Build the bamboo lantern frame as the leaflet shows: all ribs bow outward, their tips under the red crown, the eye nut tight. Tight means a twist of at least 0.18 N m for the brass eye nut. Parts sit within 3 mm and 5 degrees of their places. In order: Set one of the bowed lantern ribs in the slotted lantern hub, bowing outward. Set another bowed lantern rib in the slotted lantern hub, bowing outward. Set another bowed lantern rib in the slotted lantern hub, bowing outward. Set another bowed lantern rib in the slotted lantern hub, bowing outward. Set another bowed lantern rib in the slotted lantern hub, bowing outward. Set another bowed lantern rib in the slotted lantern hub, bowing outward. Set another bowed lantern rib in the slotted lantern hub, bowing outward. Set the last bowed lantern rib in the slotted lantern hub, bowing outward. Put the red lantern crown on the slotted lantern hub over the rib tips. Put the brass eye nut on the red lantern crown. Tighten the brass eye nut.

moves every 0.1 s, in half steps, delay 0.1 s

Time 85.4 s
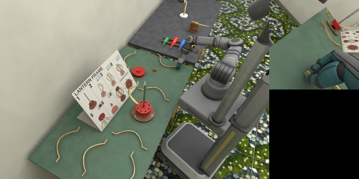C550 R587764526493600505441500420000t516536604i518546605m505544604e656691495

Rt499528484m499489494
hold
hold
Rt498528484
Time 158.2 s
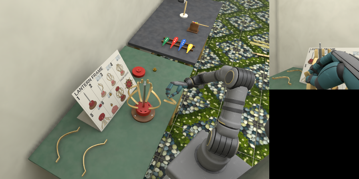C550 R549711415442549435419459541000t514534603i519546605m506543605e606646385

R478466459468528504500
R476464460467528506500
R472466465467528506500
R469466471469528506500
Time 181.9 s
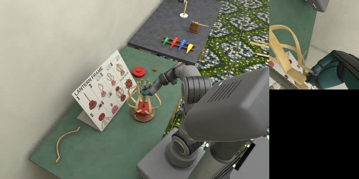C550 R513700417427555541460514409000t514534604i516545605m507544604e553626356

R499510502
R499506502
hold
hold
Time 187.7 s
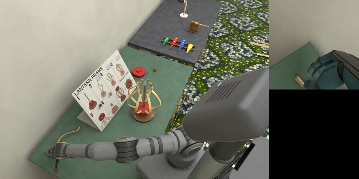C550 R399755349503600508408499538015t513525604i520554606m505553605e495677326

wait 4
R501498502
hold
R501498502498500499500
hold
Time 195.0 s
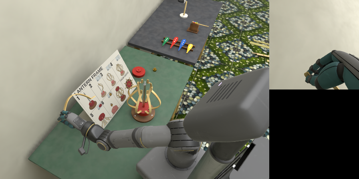C550 R428678360421549536464415538000t514534604i520545606m503543604e537633318

R528482533501512513500
R517490521502508509500
hold
hold
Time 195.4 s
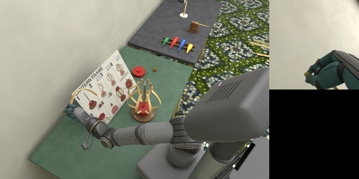C550 R433674366420543542474412540000t514534604i520545606m503543604e539631320

hold
hold
B500497500
B498488500
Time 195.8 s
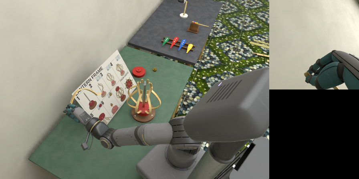C550 R433675366420543542474412540000t514534604i520545606m503543604e539632320

B496474500
B494461499
B492450499
B491443500
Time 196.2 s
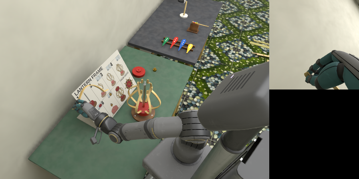C550 R443674373420543542474412540000t514534604i520545606m503543604e547632326

B490439500
B490437499
B490439499
B491445500
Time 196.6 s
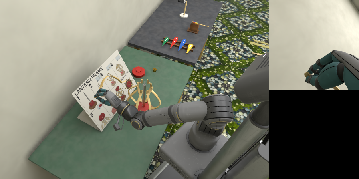C550 R464674388420543542474412540000t514534603i520545606m503543604e568632340

B493455500
B495466500
B497479500
hold
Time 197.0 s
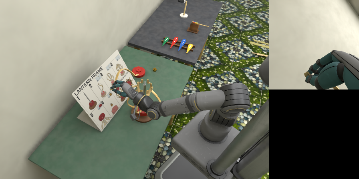C550 R479674398420543542474412540000t514534604i520545606m503543604e584632351

hold
hold
hold
hold
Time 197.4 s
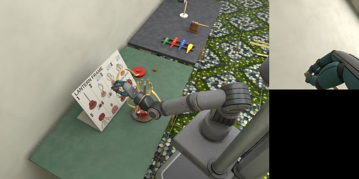C550 R479675398420543542474412540000t514534604i520545606m503543604e586632352

hold
hold
R514494516498504506500
R529490531499510512500
R546486546499518520500
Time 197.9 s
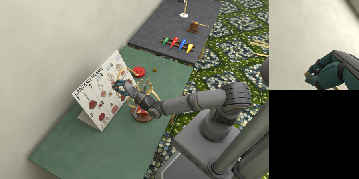C550 R481674400420541543477412541000t514534603i520545606m503543604e586632353

R554486552498522524500
R561490556497524528500
R563496557495526532500
R562502554495526534500
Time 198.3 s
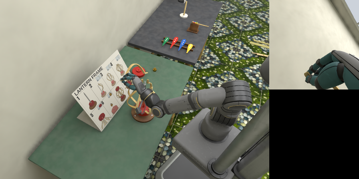C550 R491671409421529553496410544000t514534603i520545606m503543604e587631354

R561508550493526533500e474520472
R559512543491524533500
R556516538491524533500
R553518533491524533500
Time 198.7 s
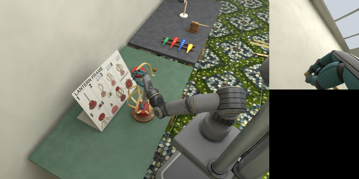C550 R503673418425516564522414547000t514534603i520545606m503543604e582634350

R550522530491524533500
R545522525489524532500
R542524522487524532500
R539524517487524532500
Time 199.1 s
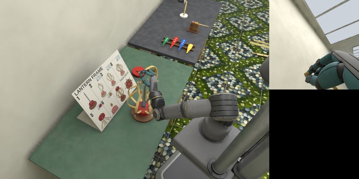C550 R511676423432506573544423547000t514534603i520545606m503543604e577638347

R536526514487524532500
R532526513485524531500
R528526512485522531500
R525526509485522531500
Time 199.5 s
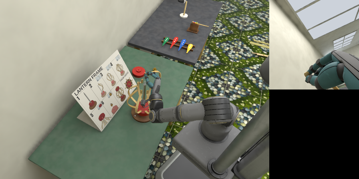C550 R519681426445499583567440544000t514534603i520545606m503543604e572641346

R521524506485524531500
R517522505484524529500
R515522504484524529500
R514522504484524529500
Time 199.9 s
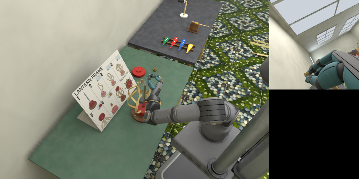C550 R523685426457497590582457538000t514534603i520545606m503543604e568644347

R510522503484524529500
R505518504482522526500
R503516503485520525500
R501512502487516519500e491504504
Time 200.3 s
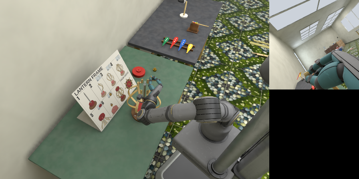C550 R525689427472501596594479527000t514534603i520545606m503543604e565645349

R499510502489514516500
hold
hold
hold
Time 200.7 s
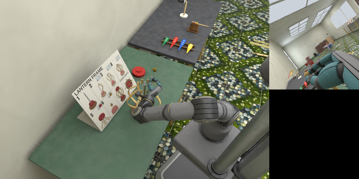C550 R525691427480504598597488520000t514534603i520545606m503543604e564646349

hold
hold
R503500503
hold
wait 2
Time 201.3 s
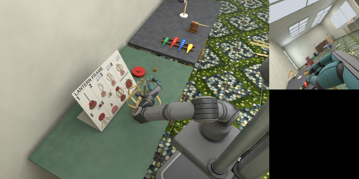C550 R525691427480504598597488521000t514534603i520545606m503543604e564645349

R508506508
R513516512
R513522512
R506524508
R501522502
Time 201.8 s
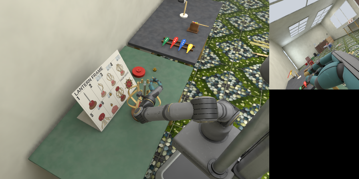C550 R527694428480504598597488521000t514534603i520545606m503543604e563646349

R498520501500502500500
R494518498501504498500
R492516498501504496500
hold
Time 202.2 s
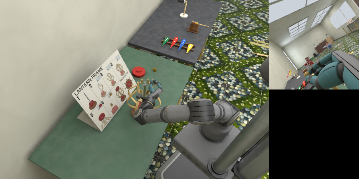C550 R527697428481504598597488519000t514534603i520545606m503543604e560649349

hold
hold
R498502499489504495500
R495504496477506492500
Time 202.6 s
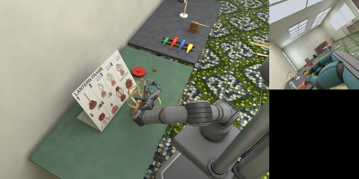C550 R526699428482504598597486518000t514534603i520545606m503543604e559650349

R494502498469506492500
R496498501467506493500
R498498501465506493500
R497496503465506493500
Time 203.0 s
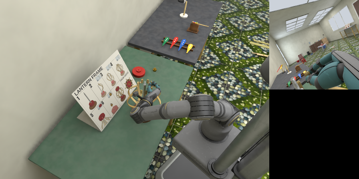C550 R525700427486520597597485517000t515534603i520545606m503544604e561646352

R499496504464506494500
R499496504464506494500
R499496504464506494500
R498498506466506495500
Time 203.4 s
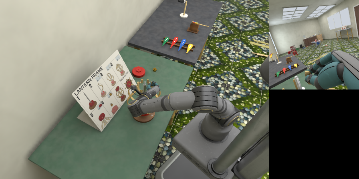C550 R525700427492545589597484517000t515534603i520545606m503544604e564641358

R501504504476504496500
R501510502
R501512502t501527485
R501510502
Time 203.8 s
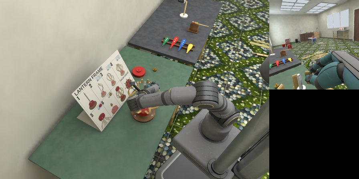C550 R525701427495556583597484517000t516535603i520545606m503543604e565640361

R501506502t500527484
Rt500527484
Rt499527484
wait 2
Rt501514494i498490496m501494497
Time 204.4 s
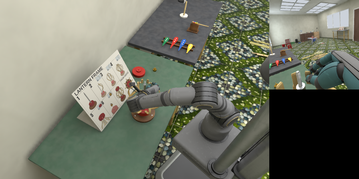C550 R525702427495556583597484517000t514535603i520545606m503543604e564640361

Rt501500500i500499500m500499500
Rt500499500i500501500m500501500
Rt499499500i499501500m499502500
Rt499499500i499502500m499503500
Rt499498499i499502499m499504500
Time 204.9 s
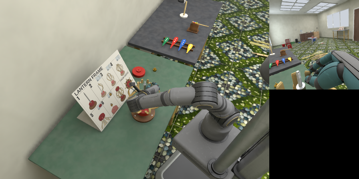C550 R525702427495556583597484517000t515533604i520548606m503544604e564640361

R501498502t499490500i500510499m500510501
Rt499484501i500513499m501515501
Rt499481501i500516500m502518501
Rt499482501i500516500m502518501
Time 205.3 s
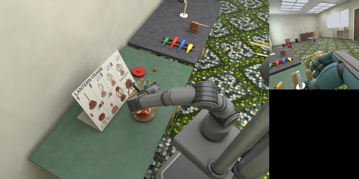C550 R525702427495556583597484517022t514523604i519558605m503556605e564640361

Rt499485500
Rt500485500m501507500
Rt500484500
Rt500483500
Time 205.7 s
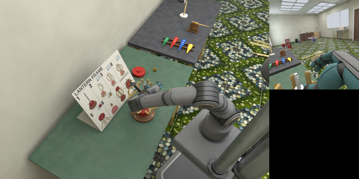C550 R526702427495556583597484517042t512516604i520571605m505571606e565640361

Rt501482499
Rt501482499
Rt501481498
Rt501479498
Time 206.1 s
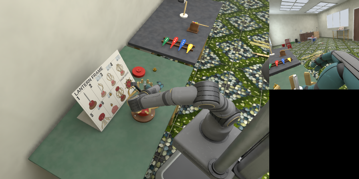C550 R527702427495556583597484517045t512514604i520571605m505571605e565639361

Rt501478498
Rt502479498
R486500505t503478498
R486498505t503478497
R486492505t503477497
R487484503t505476497e504500495
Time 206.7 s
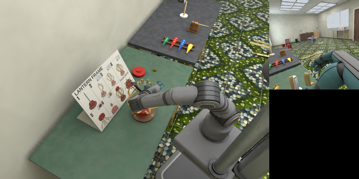C550 R527701427495556582597484517046t510512604i520571605m505571605e565639361

R487472503t507476497
R487460501t510478497
R489450503t513481497
R489442503t515483497
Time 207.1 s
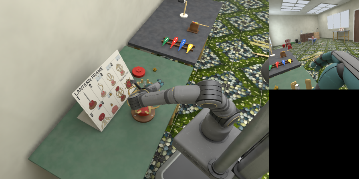C550 R526696427495556582597483517048t505510603i520571605m505571605e567638361

R491452504t513485497
R492468506t514486498
Rt514487498
Rt498503501
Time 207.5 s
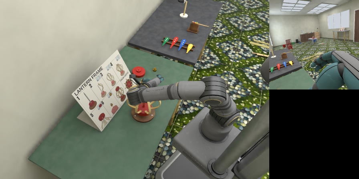C550 R525689427495556582597484518062t521497602i520571605m505571605e570636362

Rt492510503
Rt491512503
B501500500
Rt498504501 B508500500
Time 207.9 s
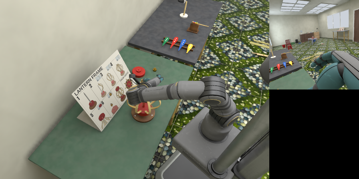C550 R525689427495556583597484517053t514505604i520571605m505571605e570636363

R499500502t499501500 B519500500
B526500500
B521500500
hold
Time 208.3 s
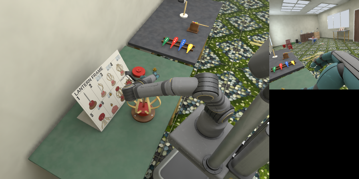C550 R519689433495556582597484517051t513507604i520571605m505571605e566636367

hold
hold
hold
hold
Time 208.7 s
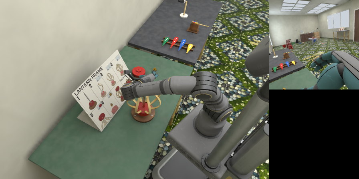C550 R519688433495556583597484517051t513507604i520571605m505571605e564636369

R502496507497486497500
R505494512493470494500
R504494522492460490500
R504498530493460488500
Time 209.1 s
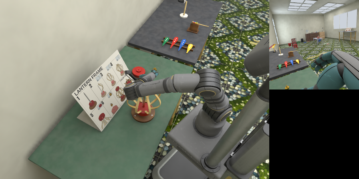C550 R519688434489558581595483525051t513507604i520571605m505571605e567633370

R502500540493460486500
R501504548493460486500
R501506558493462486500
R501510565494462484500
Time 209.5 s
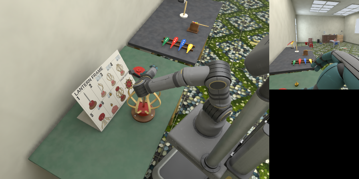C550 R519689442473564572582476552051t513507604i520571605m505571605e576629375

R500514570495462482500
R499518574495462480500
R497524580496464478500
R494526583496466476500
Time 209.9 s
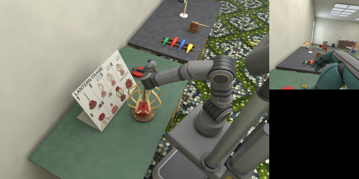C550 R518692454465570562564469571051t513507604i520571605m505571605e581627380

R493532585496466476500
R492534585494466476500
R492540585494466476500e447520504
R490544584495468474500
